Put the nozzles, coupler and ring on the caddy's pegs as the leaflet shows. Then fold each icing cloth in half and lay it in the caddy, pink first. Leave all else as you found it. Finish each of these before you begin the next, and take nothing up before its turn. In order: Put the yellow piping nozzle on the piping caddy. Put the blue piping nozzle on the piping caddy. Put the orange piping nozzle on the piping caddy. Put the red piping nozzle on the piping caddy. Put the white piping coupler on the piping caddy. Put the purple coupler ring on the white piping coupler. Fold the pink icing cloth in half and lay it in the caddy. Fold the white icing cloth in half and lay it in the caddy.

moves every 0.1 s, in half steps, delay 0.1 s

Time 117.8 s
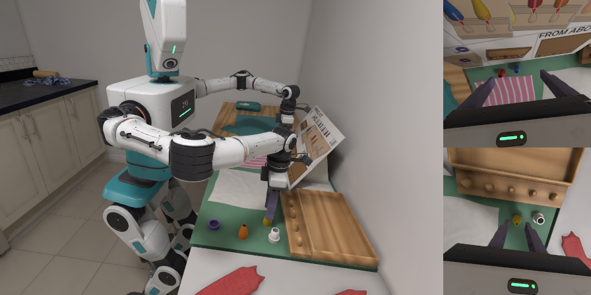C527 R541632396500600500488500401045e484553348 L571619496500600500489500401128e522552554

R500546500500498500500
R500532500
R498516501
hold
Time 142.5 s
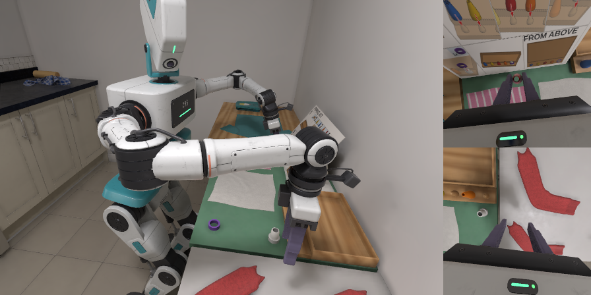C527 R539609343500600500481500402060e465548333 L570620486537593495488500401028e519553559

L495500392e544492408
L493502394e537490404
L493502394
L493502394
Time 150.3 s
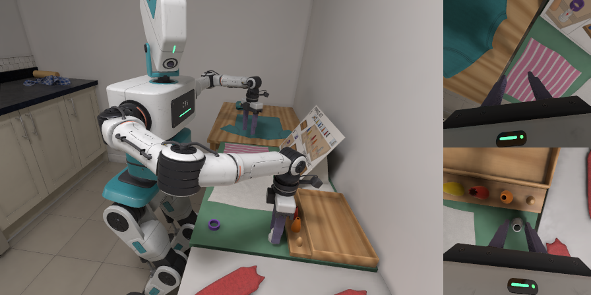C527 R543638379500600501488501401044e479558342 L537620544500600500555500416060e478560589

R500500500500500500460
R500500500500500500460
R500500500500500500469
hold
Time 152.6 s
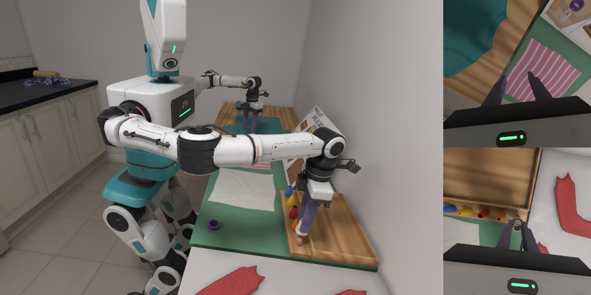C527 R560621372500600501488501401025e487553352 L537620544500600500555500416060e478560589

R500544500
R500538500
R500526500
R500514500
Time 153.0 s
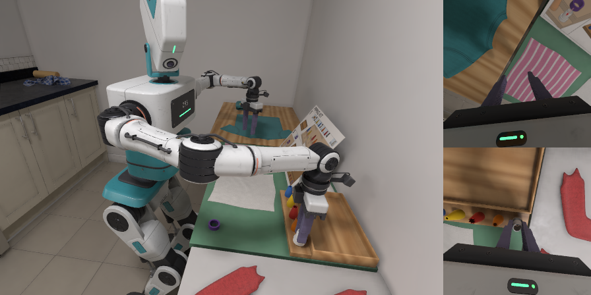C527 R560632372500600500487500401025e487558352 L537620544500600500555500416060e478560589

hold
hold
hold
R500502500500500500517
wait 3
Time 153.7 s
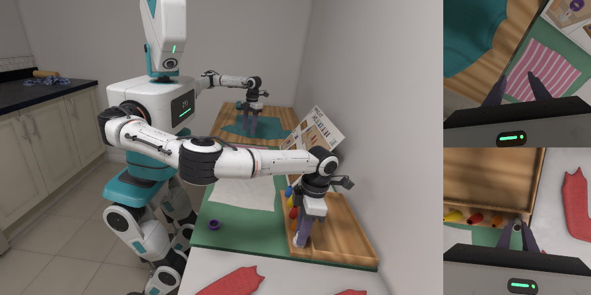C527 R560633372501600500487500401031e487558352 L537620544500600500555500416060e478560589

hold
hold
R500490500
R500472500
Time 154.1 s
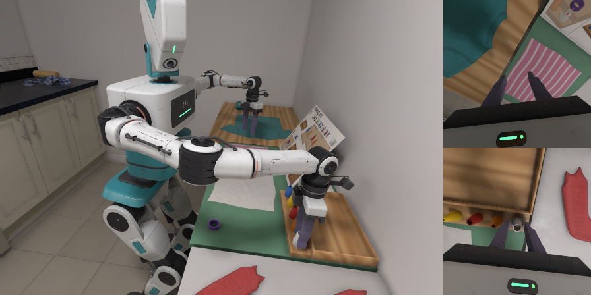C527 R560633372500600500487500401042e487558352 L537620544500600500555500416060e478560589

R486454504500500500513
R463444510
R436456517e462470458
R415484524e450480449
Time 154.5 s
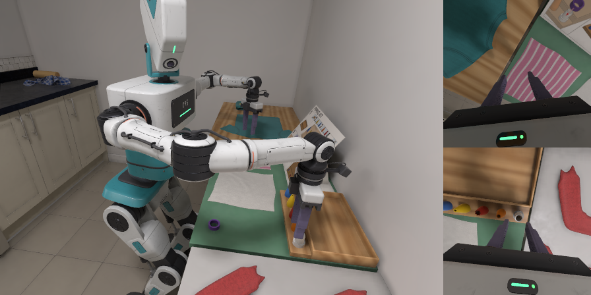C527 R554623373501600499487499401054e484554349 L537620544500600500555500416060e478560589

R404504529e446490450
R400510528503498503500e447494456
R398510528e451500461
R400508530
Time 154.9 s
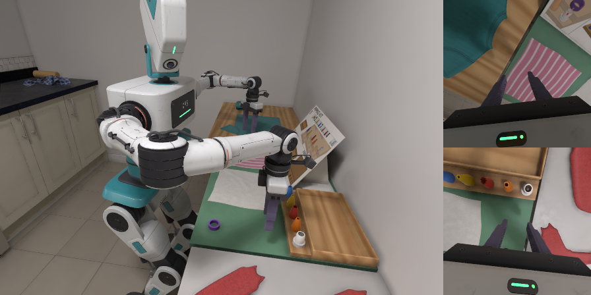C527 R533623379501600500488500401055e472550338 L537620544500600500555500416060e478561589

R400510530
R400510528
R402510527
R408510526
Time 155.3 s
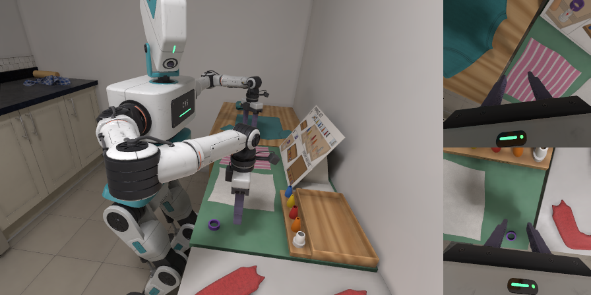C527 R511625385501600500488500401055e461551330 L537620544500600500555500416060e478560589

R423508522e475496490
R444506516e484498494
R468504510e493504498
R486502504e498500501
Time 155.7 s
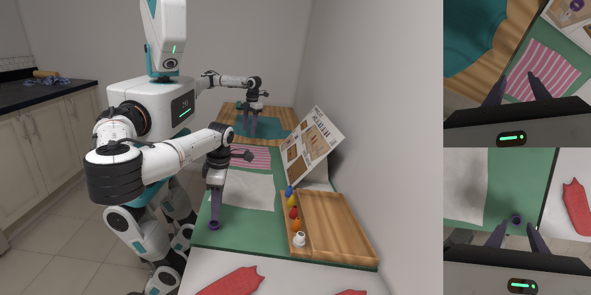C527 R496626390501600500488500401055e455552327 L537620544500600500555500416060e478560589

R496500501
hold
hold
R502522499
R502542499
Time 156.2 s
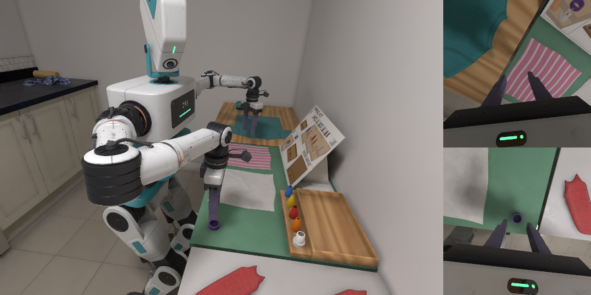C527 R495626390500600500488500401055e454551327 L537620544500600500555500416060e478560589

R502554501
R501556502
R500546500500500500500
R500530500
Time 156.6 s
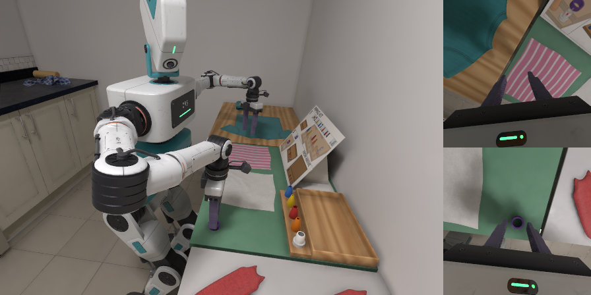C527 R495637390500600500488500401055e456556327 L537620544500600500555500416060e478560589

R500514500
hold
hold
R500500500500500500460
R500500500500500500460
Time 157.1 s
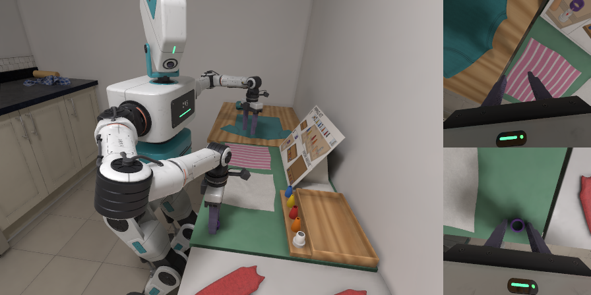C527 R495641390500600500488500401055e457558328 L537620544500600500555500416060e478560589

R500500500500500500460
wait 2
R500500500500500500462
R500498500
R500482500
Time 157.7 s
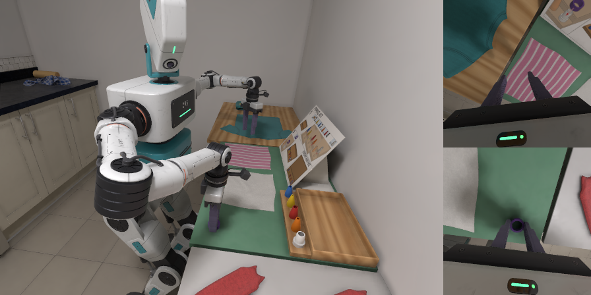C527 R495641390500600500488500401038e457558328 L537620544500600500555500416060e478560589

R502462499
R502438499
R508424498e494460502
R534432489
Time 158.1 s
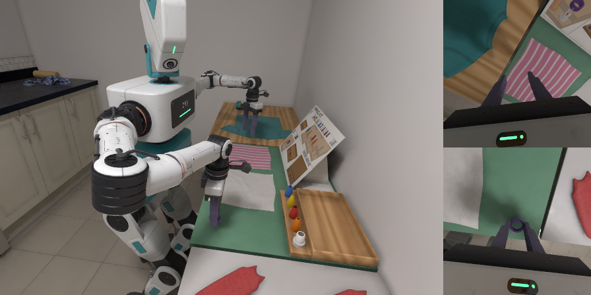C527 R496633390500600500488500401038e456555327 L537620544500600500555500416060e478560589

R563450482
R583476477
R592496474
R594504474
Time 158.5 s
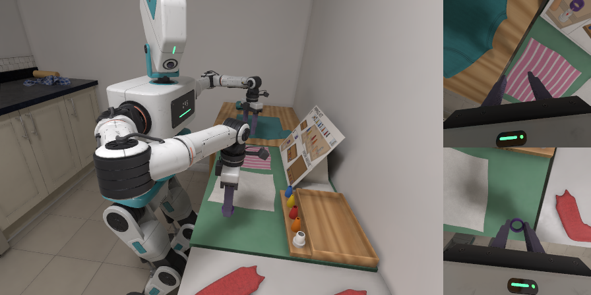C527 R508622387499600501488500401038e459550330 L537620544500600500555500416060e478561589

R596504473
R596504473e545498530
R596506473
R596504471
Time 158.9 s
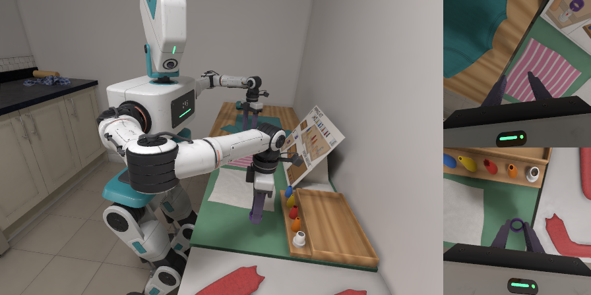C527 R529622381498600501488501401038e470550336 L537620544500600500555500416060e478560589

R594504472
R591504475
R583506477
R561504482
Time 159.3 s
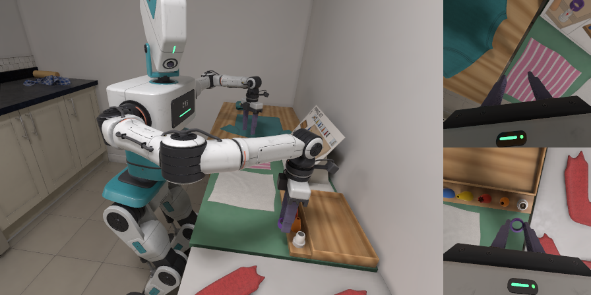C527 R550623375498600501488501401038e481552346 L537620544500600500555500416060e478560589

R540504488
R521502493
hold
hold
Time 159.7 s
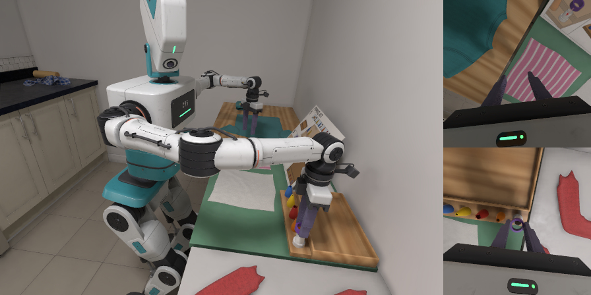C527 R560623372499600501488500401038e487554352 L537620544500600500555500416060e478560589

hold
R501516498
R501532498
R500536500
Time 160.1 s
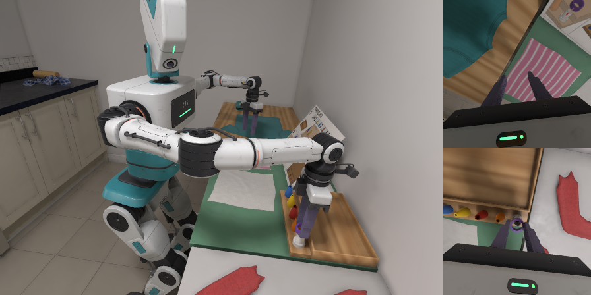C527 R560625372500600500488500401038e487554352 L537620544500600500555500416060e478560589

R500532500499500498500
R500528500
R500524500
R500512500
